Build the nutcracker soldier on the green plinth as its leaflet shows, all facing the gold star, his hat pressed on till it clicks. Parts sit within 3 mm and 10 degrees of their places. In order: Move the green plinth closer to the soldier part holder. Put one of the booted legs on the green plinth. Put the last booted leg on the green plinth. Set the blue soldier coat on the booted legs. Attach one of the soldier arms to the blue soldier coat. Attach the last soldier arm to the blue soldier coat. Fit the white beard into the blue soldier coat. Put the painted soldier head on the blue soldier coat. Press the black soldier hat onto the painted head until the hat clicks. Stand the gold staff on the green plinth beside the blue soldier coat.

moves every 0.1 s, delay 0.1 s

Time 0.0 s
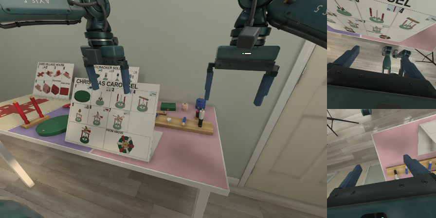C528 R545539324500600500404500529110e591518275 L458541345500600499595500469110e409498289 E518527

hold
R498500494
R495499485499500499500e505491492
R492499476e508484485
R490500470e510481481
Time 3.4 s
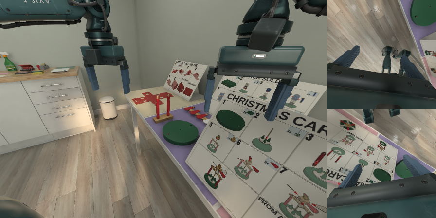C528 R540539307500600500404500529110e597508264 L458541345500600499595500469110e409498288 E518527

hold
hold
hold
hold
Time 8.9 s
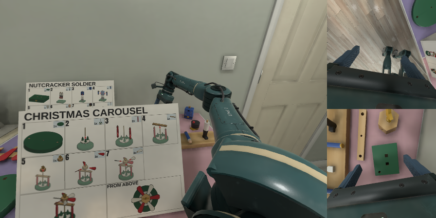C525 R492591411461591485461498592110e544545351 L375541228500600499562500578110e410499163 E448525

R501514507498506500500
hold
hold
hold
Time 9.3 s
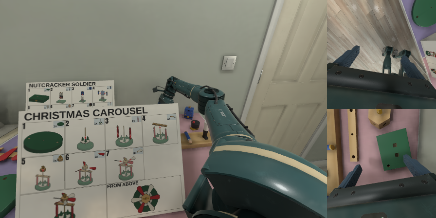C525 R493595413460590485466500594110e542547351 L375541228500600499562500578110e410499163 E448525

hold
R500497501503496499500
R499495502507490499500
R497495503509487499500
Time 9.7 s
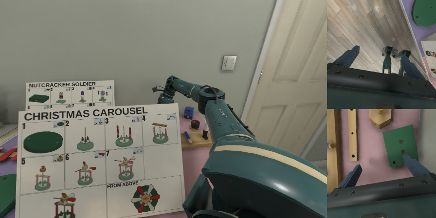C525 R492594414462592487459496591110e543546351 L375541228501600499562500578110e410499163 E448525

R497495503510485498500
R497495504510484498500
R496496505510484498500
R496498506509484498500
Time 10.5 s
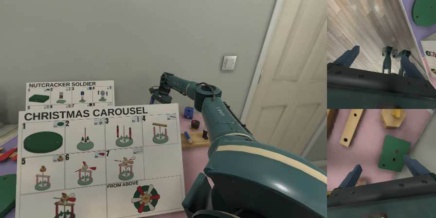C525 R489591418472596498422478559110e539544351 L375541228500600499562500578110e410499163 E448525

R495499504509484496500
R495499503509484496500e499493499
R494499502509483496500e500495499
R494499502508484496500e498498500
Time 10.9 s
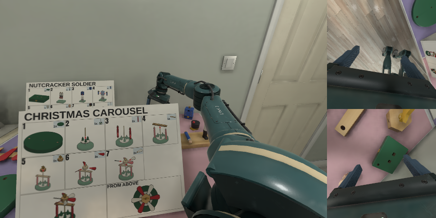C525 R487591419477597505409476535110e538542351 L375542228500600499562500578110e410499163 E448525

R494501502508484495500e497497500
R494500502508484495500e497496500
R494500502508484495500e498498500
R494501502507484495500
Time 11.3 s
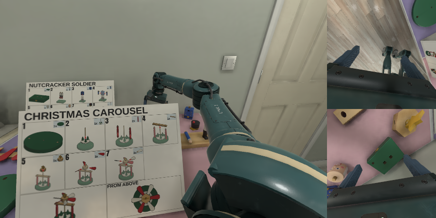C525 R484591420482598512402481510110e537541351 L375541228501600499562500578110e410499163 E448525

R494502503507484495500
R494503503507483494500
R495503503507484494500
R496504503507484494500
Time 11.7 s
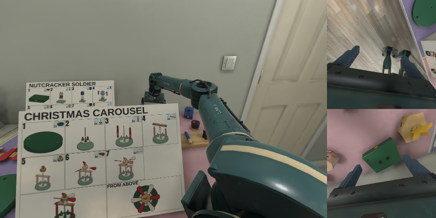C525 R482592421486597518402489484110e535541351 L375541228501600499562500578110e410499163 E448525

R497505503507485494500
R498505502505488495500
R499504502504491496500
hold
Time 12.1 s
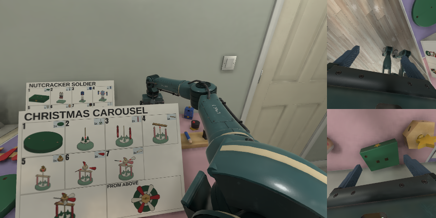C525 R481594422490597524406499465110e535541351 L375541228500600499562500578110e410499163 E448525

R500501500501498499500
hold
hold
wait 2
R499506503
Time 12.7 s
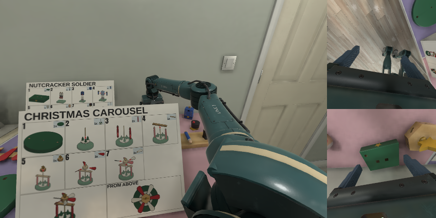C525 R481594422490596525407500464110e535541351 L375541228500600499562500578110e410499163 E448525

R498512506
R497514506
R498511504
hold
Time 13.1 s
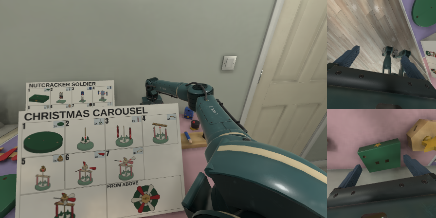C525 R480598424490597524407500464110e532544352 L375541228500600499562500578110e410499163 E448525

R500502500
hold
hold
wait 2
R500501501
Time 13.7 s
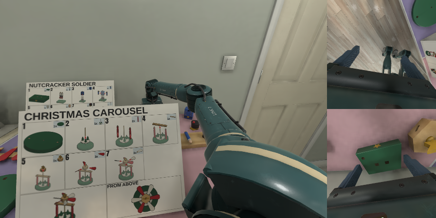C525 R480599424490596524407500464110e532544352 L375541228501600499562500578110e410499163 E448525

R500503501
R499505501
R499506501
R499506502
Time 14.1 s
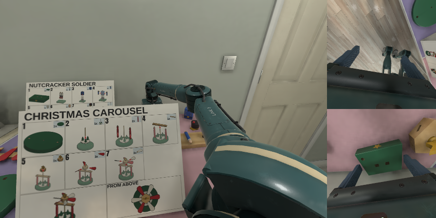C525 R480601425490596524407500464110e531545352 L375541228501600499562500578110e410499163 E448525

R499505502
R499505501
R500506501
R500506502
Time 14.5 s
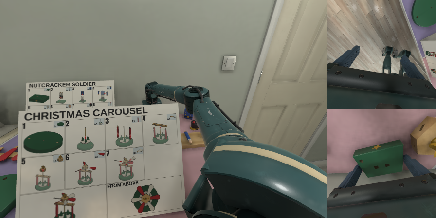C525 R480604425490597524407500464110e530546352 L375541228500600499562500578110e410499163 E448525

R499504501
R499502500
hold
hold
hold
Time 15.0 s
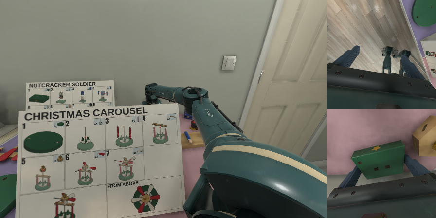C525 R479605426490596524407500464110e530546352 L375541228501600499562500578110e410499163 E448525

hold
R500500500500500500460
R500500500500500500460
R500500500500500500460
R500500500500500500490
R500500500500500500490
R500500500500500500490
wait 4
R502489499500499501500
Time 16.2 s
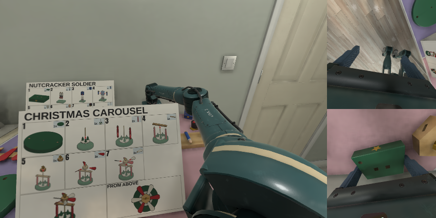C525 R479605426490596524407500464105e530546352 L375541228500600499562500578110e410499163 E448525

R505478498501499503500
R511468496504499508500
R516463493506498512500
R518459492507497514500
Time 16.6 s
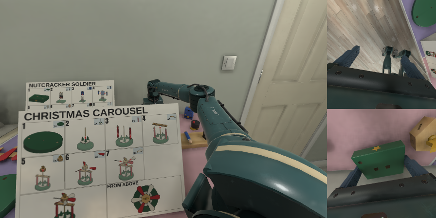C525 R483596424483595528408494462105e544543351 L375542228501600499562500578110e410499163 E448525

R516457490507497515500
R511459488506497514500
R507462486504497513500
R505467486503497511500
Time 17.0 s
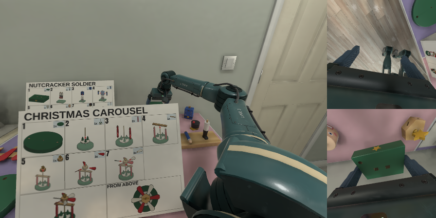C525 R489578420462586535412479457105e562545346 L375541228501600499562500578110e410499163 E448525

R504474487503498509500
R502486492502499505500
hold
hold
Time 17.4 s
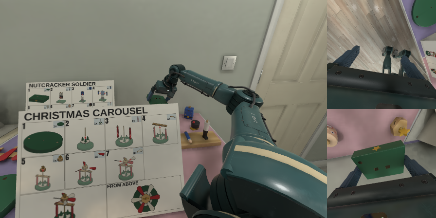C525 R490570416453580537416472454105e567546344 L375541228501600499562500578110e410499163 E448525

R500499500
B499499499
B497496494
B493489484
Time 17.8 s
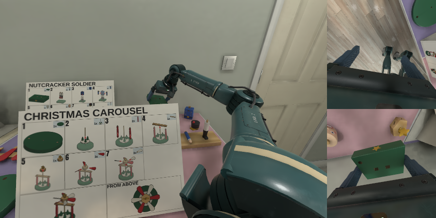C525 R490570416453580537416472454105e568546344 L375542228501600499562500578110e411499163 E448525

B488481472
B484474463
B481470457
B480468455
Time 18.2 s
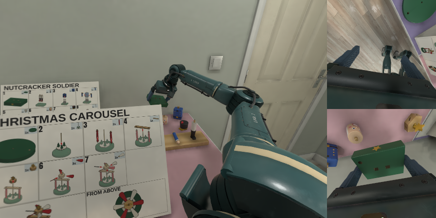C525 R490570416453580537416472454105e571546343 L375541228501600499562500578110e411499165 E448525

B480470456
B482473460
B486478467
B491485478
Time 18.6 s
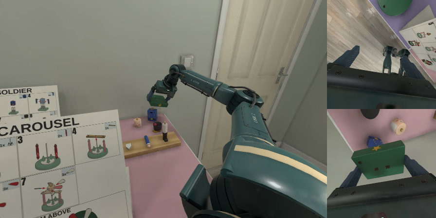C525 R490570416453580537416472454105e569546343 L375541228500600499562500578110e411499164 E448525

B496493490
hold
hold
hold
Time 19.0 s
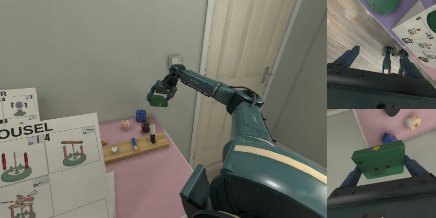C525 R490570416453580537416472454105e567546344 L375541228500600499562500578110e410499163 E448525

hold
hold
hold
R501492490501498498500
R501485479501496496500
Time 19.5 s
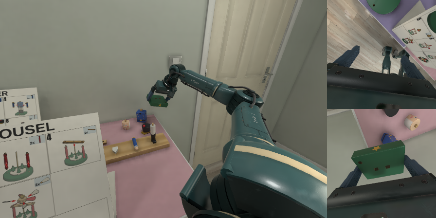C525 R490570415453580537416472454105e568546343 L375541228501600499562500578110e410499163 E448525

R502480466502493494500
R503481455502491492500
R504485448502490492500
R505491444501490492500
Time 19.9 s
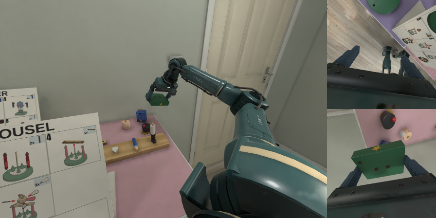C525 R491562400457584535419482444105e572548341 L375541228501600499562500578110e410499163 E448525

R506497443500489492500
R505502441500489491500
R504507441500489491500
R503511442499488492500
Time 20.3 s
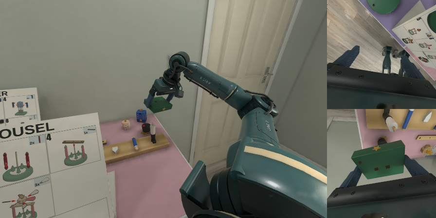C525 R494562375463588530427493432105e577551338 L375541228501600499562500578110e410499163 E448525

R501516444499488493500
R498521446498488493500
R495527448498488493500
R493531451498487493500
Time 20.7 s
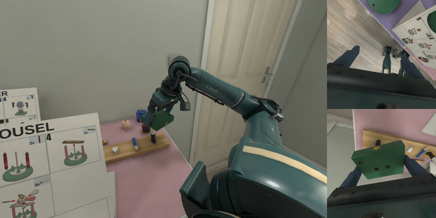C525 R493570352468592523439499421105e579552337 L375541228501600499562500578110e410499163 E448525

R491536455497487494500
R488539460496487495500
R487542468497487495500
R487542475497488495500
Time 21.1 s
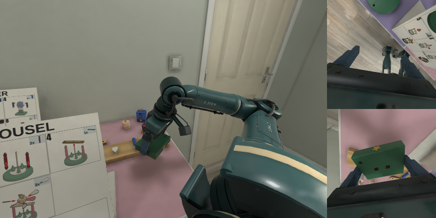C525 R489586334473595515455501411105e576551339 L375541228500600499562500578110e410499163 E448525

R491538483497491497500
R495531491498495498500
R498518497
hold
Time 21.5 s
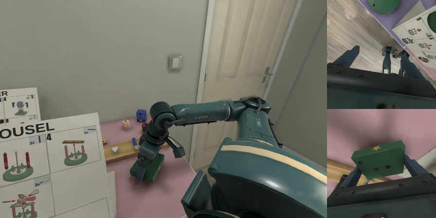C525 R486601328476597509465500406105e572551341 L375541228500600499562500578110e410499163 E448525

R500499500
hold
hold
R500501500
R500503500
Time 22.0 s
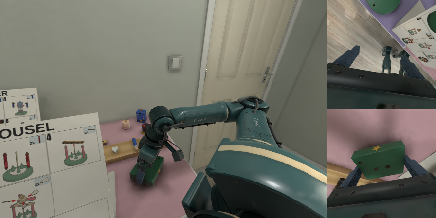C525 R485602328476597509465500406105e572551341 L375541228501600499562500578110e410499163 E448525

R500505500
R500505500
R501505500
R501504499
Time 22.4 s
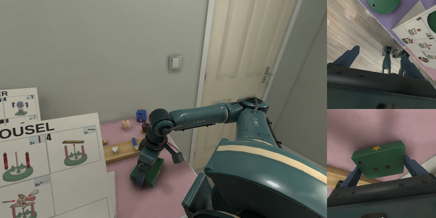C525 R485604329476597509465500406105e572552341 L375541228501600499562500578110e410499163 E448525

hold
hold
R500501499499500500514
hold
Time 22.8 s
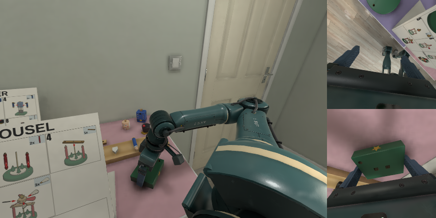C525 R486605328475596510465500406108e572552341 L375541228500600499562500578110e410499163 E448525

hold
hold
R503488499
R506475498500501500500
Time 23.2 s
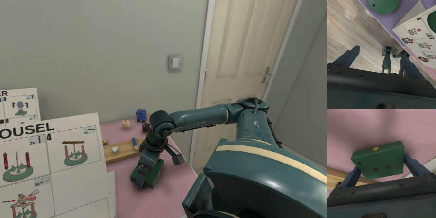C525 R486603328476597509465500406110e573552341 L375542228501600499562500578110e410499163 E448525

R506470498499506500500
R504473500497512500460
R501476503495515499460
R499477505495517499460
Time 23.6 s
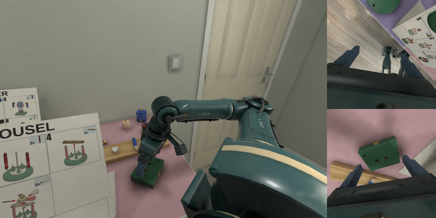C525 R488592328477597508452496412096e573550341 L375541228501600499562500578110e410499163 E448525

R496479507495518499460
R493481508496518499460
R491482508496518499500
R489482508496518499500
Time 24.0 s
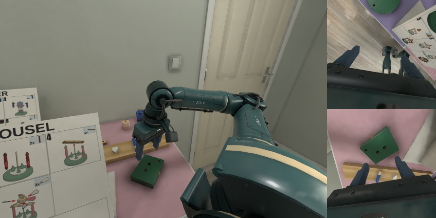C525 R485583331480598508430492429060e567547344 L375541228500600499562500578110e410499163 E448525

R487484508496518500500
R486485507496518500500
R485485507496518499500e482486506
R485485506496518499500
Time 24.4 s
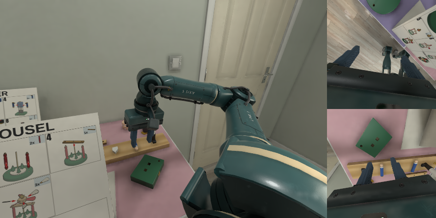C525 R480576334483598506414488451047e560542346 L375541228500600499562500578110e410499163 E448525

R484486505497518499500
R483487505497518499500
R482487504497518500500
R482487504497518500500
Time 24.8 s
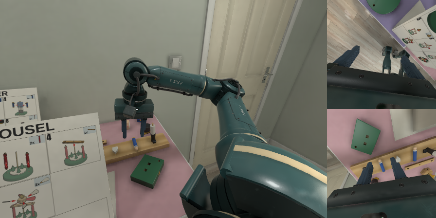C525 R472570336486599506404487476047e551537348 L375541228500600499562500578110e410499163 E448525

R482488503497518499500
R481488502497518499500
R480489502497518500500
R480490502498519500500
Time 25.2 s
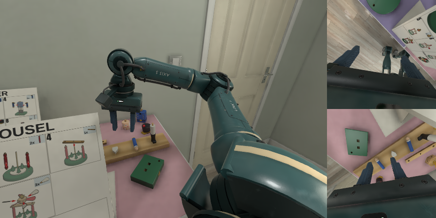C525 R464565337488599504401488503047e541533349 L375541228500600499562500578110e410499163 E448525

R480491501498519499500e479486498
R480491501498518499500
R479491500498518500500
R479493500498518500500
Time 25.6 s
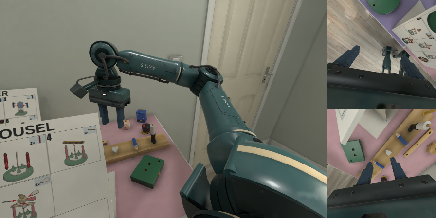C525 R456561337491599504405490531047e532528348 L375542228500600499562500578110e410499163 E448525

R479494500498518499500
R479494500498518499500
R478495499498518499500
R478497499499518500500
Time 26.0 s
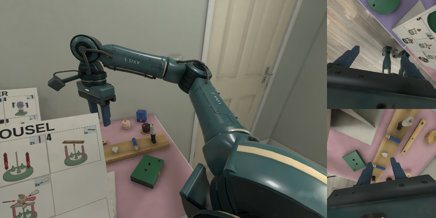C525 R446558337493600503417493555047e522524346 L375542228500600499562500578110e410499163 E448525

R478498499499519500500
R478499499498519500500
R477500499498518499500
R477502499499518499500
